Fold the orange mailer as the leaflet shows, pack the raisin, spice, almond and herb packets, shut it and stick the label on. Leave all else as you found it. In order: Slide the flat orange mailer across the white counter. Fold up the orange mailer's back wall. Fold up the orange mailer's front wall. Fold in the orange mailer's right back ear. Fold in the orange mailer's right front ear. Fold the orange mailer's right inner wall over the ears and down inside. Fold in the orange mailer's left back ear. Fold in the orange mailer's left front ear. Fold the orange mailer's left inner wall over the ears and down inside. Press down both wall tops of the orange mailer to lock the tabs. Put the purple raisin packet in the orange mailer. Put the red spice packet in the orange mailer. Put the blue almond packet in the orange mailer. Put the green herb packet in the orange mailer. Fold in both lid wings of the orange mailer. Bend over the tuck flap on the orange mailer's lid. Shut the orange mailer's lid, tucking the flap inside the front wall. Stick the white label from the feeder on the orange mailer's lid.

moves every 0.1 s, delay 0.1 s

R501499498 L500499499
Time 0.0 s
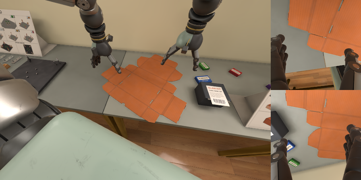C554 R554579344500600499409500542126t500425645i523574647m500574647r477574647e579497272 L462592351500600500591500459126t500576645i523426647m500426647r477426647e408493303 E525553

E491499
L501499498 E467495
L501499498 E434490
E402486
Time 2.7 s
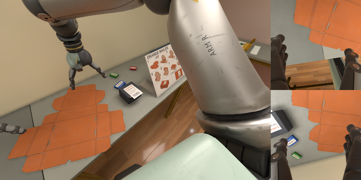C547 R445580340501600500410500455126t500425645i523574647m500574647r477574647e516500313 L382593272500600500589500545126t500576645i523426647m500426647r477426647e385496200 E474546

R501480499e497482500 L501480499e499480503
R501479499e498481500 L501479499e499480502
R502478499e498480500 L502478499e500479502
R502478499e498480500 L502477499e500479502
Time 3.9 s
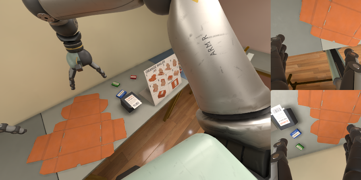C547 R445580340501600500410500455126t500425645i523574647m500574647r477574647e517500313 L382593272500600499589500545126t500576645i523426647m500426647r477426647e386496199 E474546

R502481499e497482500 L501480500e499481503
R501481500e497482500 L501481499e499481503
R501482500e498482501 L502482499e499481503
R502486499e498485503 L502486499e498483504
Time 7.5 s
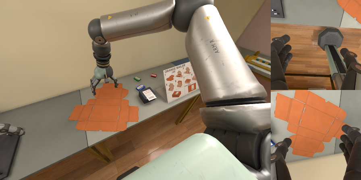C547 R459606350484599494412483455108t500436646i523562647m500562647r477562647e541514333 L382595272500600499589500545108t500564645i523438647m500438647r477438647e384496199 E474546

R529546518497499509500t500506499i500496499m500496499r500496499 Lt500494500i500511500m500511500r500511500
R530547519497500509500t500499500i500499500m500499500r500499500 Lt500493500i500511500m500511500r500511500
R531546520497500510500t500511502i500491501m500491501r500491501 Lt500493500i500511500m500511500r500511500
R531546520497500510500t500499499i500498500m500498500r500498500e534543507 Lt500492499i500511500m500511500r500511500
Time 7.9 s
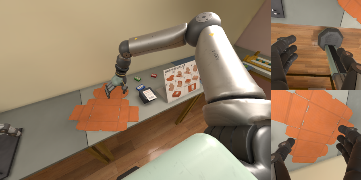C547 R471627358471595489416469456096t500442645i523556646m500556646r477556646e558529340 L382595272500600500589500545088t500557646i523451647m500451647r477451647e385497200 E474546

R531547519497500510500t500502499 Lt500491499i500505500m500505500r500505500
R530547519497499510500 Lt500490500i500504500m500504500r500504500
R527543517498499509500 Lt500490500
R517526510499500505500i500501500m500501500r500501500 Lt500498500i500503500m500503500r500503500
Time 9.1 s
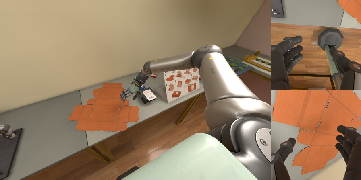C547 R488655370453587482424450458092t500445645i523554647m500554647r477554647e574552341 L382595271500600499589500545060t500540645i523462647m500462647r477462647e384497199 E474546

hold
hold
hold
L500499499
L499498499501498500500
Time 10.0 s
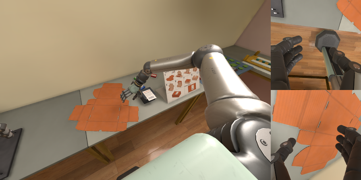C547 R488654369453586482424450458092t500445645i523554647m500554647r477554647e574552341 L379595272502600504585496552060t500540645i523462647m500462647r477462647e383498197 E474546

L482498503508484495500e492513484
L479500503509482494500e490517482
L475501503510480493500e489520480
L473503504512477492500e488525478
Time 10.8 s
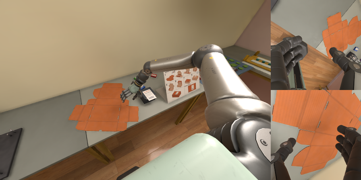C547 R488654370453587482424450458092t500445645i523554647m500554647r477554647e575552342 L358598277513591539532459585060t500540645i523462647m500462647r477462647e375517178 E474546

L472521507511473483500e489543485
L474526509511472481500e489549490
L477532512510472480500
L481537515508472479500
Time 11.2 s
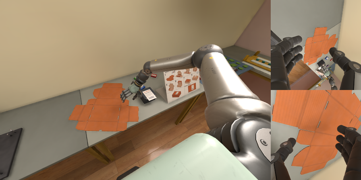C547 R488654370453587482424450458092t500445645i523554647m500554647r477554647e575552342 L345609281515579560482443580060t500540645i523462647m500462647r477462647e370536171 E474546

L486540520507473478500
L491543525505473477500e495559512
L498546531504474477500e496558519
L505545538503476478500e498552526
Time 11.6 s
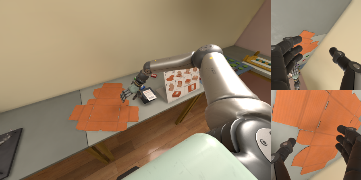C547 R488654370453587483424450458092t500445645i523554647m500554647r477554647e575552342 L339627292513567573434451557060t500540645i523462647m500462647r477462647e367560173 E474546

L511546542501477478500e500549532
L518542547499479479500e502544538
L525539551498481480500e504539543
L530535553498482481500e506534546
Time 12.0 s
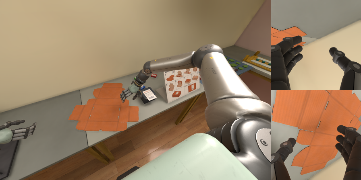C547 R488654370453587483424450458092t500445645i523554647m500554647r477554647e575551342 L344647312510563577407479529060t500540645i523462647m500462647r477462647e367580186 E474546

L533529553498484483500e507526548
L538524554497486485500e509521551
L539517553497488487500e511516551
L539512550497489489500e512512549
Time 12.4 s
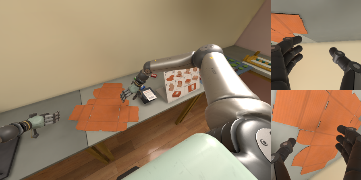C547 R488654369453587483424450458092t500445645i523554647m500554647r477554647e575551341 L359660336508563577400504507060t500540645i523462647m500462647r477462647e370593206 E474546

L538507547497490491500e513507547
L537503543498491493500e514503545
L534499539499492494500e514500541
L532497535499493495500e514498538
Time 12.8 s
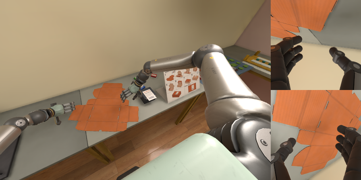C547 R488654369453587482424450458092t500445645i523554647m500554647r477554647e575551341 L375663357506565576402518493060t500540645i523462647m500462647r477462647e374596226 E474546

L528495531499493496500e514497535
L524494526500494498500e513496530
L521494521500496499500e512495525
L516494516500497499500e510496521
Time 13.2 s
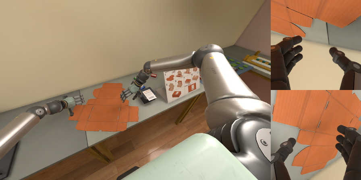C547 R488654369453586482424450458092t500445645i523554647m500554647r477554647e575551341 L387661371502566576404522483060t500540645i523462647m500462647r477462647e380594242 E474546

L512494512500497499500e509497517
L508496508500498499500e507497512
L506497504
L502499500
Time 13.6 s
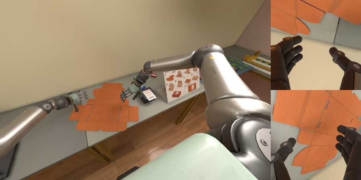C547 R488654369453586482424450458092t500445645i523554647m500554647r477554647e575551341 L391659376500565576405524480060t500540645i523462647m500462647r477462647e382593247 E474546

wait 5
L500499498
hold
hold
L500499498
hold
E503501
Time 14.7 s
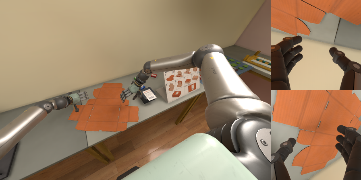C547 R488654369453586482424450458092t500445645i523554647m500554647r477554647e575551341 L391659376500566576405524480060t500540645i523462647m500462647r477462647e382593247 E474546

E519507
E545518
E570528
E577532
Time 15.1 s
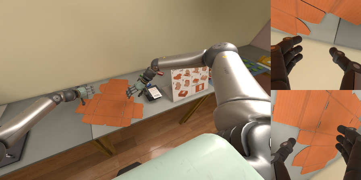C550 R504653370451586488420450466092t500445645i523554647m500554647r477554647e587550333 L408658388509566575403524491060t500540645i523462647m500462647r477462647e385592260 E480548

E562525
hold
hold
hold
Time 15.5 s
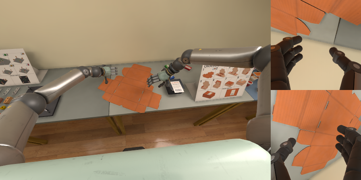C555 R539651367450586500414450487092t500445645i523554647m500554647r477554647e610548310 L450656407527566571404524515060t500540645i523462647m500462647r477462647e397590289 E495554

hold
hold
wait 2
R500515501 L500514502497502497500
R500531503 L501529505494504494500
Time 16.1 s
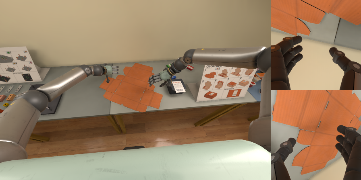C556 R540651367450586501414450488092t500445645i523554647m500554647r477554647e611548309 L452657408528566570404524516060t500540645i523462647m500462647r477462647e398589291 E495554

R500536504 L502534505494504494500
R501532503 L502529503495503496500
R500525499 L500523499497501498500
R499519496 L499517496
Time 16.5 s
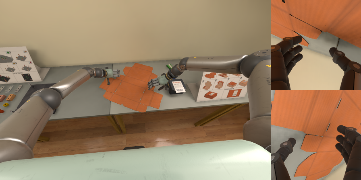C556 R541667368450586500414450488092t500445645i523554647m500554647r477554647e607557311 L453671410537569562407533518060t500540645i523462647m500462647r477462647e408592295 E495554

R497509493 L497509492
R496504489 L496504487
R497503489500500501500 L493504481t500501500
R498503489t500498500 L492504475
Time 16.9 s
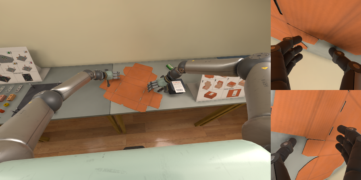C555 R540670366450587501414451487090t500446645i523554647m500554647r477554647e606560312 L452674408537568563407533519059t500538645i523462647m500462647r477462647e408594295 E495554

R500503489t500497500 L491503468
R501503488 L489503461t500505500
R501503487 L489503456e467501472
R500503486t500495500 L489503453t500506501
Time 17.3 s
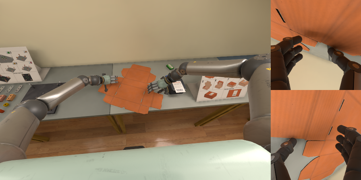C556 R540669363450587502414451487089t500447645i523554647m500554647r477554647e609559310 L449674394537568563407533519057t500537644i523462647m500462647r477462647e395597284 E495554

R500503487 L490504450t500506501
R500503486t500494500 L491504448t500506501
R499503486 L492505448
R498503487t500494500 L492505448
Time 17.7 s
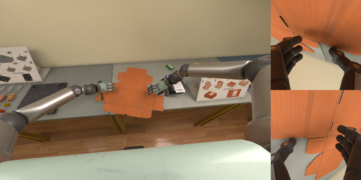C555 R539670359450587502414451487090t500446645i523554647m500554647r477554647e611559309 L445674374537568563407533518059t500539645i523462647m500462647r477462647e381596270 E495554

R498503487 L493505450t500506500
R497504487 L494505453498501499500
R497504488t500495500 L495506457
R497504488 L497506461e488492481
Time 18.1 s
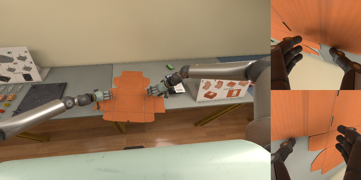C555 R538669356450587502414451487092t500444645i523554647m500554647r477554647e613559308 L443674355537568563407533519060t500540645i523462647m500462647r477462647e372593256 E495554

R497504490 L498506467t500505501e491492486
R497504491 L498506473
R498505492 L498506480
R499505493 L499506485
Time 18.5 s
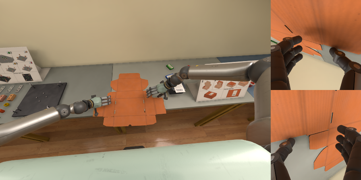C555 R537669353450587502414451486094t500442645i523554647m500554647r477554647e613559308 L442674344537568563408533520061t500540645i523462647m500462647r477462647e367589249 E495554

Rt500498500 L500506490
hold
Rt500499500
hold
R497503493498501501500t500499500 L500504495t500504500
R487493483499501498500t500499500 L499495499497501498500
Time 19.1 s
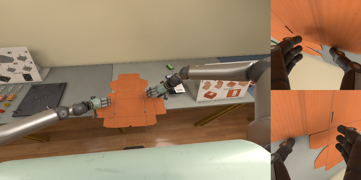C555 R537669353451587502414451486093t500443645i523554647m500554647r477554647e613559308 L442673342537568563408533520061t500540645i523462647m500462647r477462647e367589247 E495554

R474484473501502495500 L498485505496503497500
R465486464503503491500t500501500 L495482512494510492500t500502500
R461496455504503487500t500502500 L493487514490518488500t500498500
R459501453504503485500 L492490516489522486500t500497500
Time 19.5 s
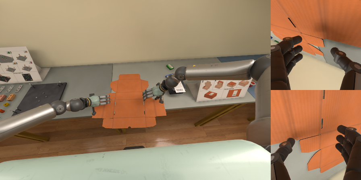C555 R527665342459591505409460488094t500442645i523554647m500554647r477554647e611557309 L441669344546569556411539525064t500543645i523462647m500462647r477462647e366585249 E495554

R458502453504503485500e441501532 L492492517488523486500t500497500
R459503454504503486500e426499532 L493492516488522486500
R462503455504503487500e418503526 L496492515489520486500e532493559
R462505455503502488500e414510517 L503497514492515487500e537493557
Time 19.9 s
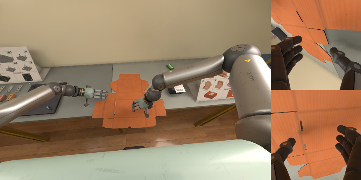C555 R511666322481597512402482490092t500444645i523554647m500554647r477554647e587556321 L438666350574563524433561542061t500541645i523462647m500462647r477462647e372584264 E495554

R461510455502502490500e414517507 L509503513495509489500
R469517464502502494500e435521499 L509506506498504494500
R479521475e461522495
R490523488500500500500e484520495 L502499499500500500500
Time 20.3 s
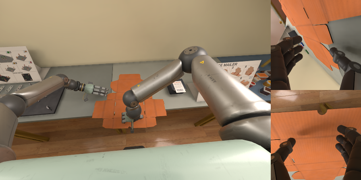C556 R496671304495598517400497492092t500444645i523554647m500554647r477554647e553563324 L441667355586551507452575546061t500540645i523462647m500462647r477462647e386584282 E495554

R497523496e496516497 L504499499
R501515499 L517500501499500496500
R502506500 L533501502499499490500
L542501502499499489500
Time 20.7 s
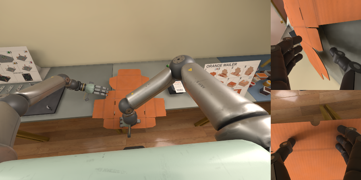C555 R493680302496598517400497492092t500444645i523554647m500554647r477554647e548570323 L443667356587549507454576545061t500540645i523462647m500462647r477462647e387585284 E495554

R501499499 L543500501499499492500
R501490499 L540500501500499495500
R501478500 L536501500
R501474514 L523500501
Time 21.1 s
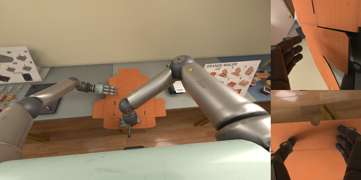C556 R493679301496598517400497492092t500444645i523554647m500554647r477554646e549569323 L461667357592537507463582544061t500540645i523462647m500462647r477462647e393593285 E495554

R502477531 L510499499t500499500
R504484543504501501500e517480504
R505490546509501503500
R506495546514501504500
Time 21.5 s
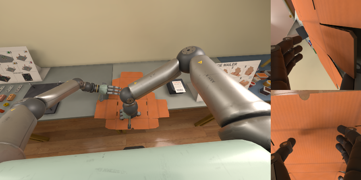C556 R493669314495598519400496493092t500444645i523554647m500554647r477554646e554560324 L467667358593537508464582544061t500540645i523462647m500462647r477462647e395594285 E495554

R507498545517501504500
R506504534514501503500 Lt500499500
R505511521509501502500e504507500
R502517510505500502500e500511498
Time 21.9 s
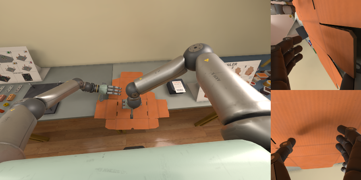C556 R495669333490591539401492493092t500444645i523554647m500554647r477554646e559560325 L467667358593537508464582544061t500540645i523462647m500462647r477462647e395594285 E495554

R501520503e499513498
R501515499 Lt500498499
hold
R502509498 Lt500495499
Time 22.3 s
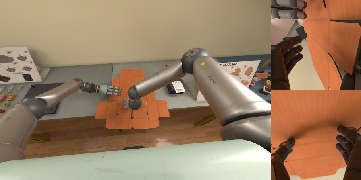C555 R495675336489589544401491493093t500443644i523554646m500554647r477554646e559563325 L467668358593537508463582544064t500543645i523462647m500462647r477462647e395595286 E495554

Rt500502501 Lt500494499
Lt500493499
L501500501500502501500t500493499
R502510498t500502501i500500501 L501501501500504501500t500492500
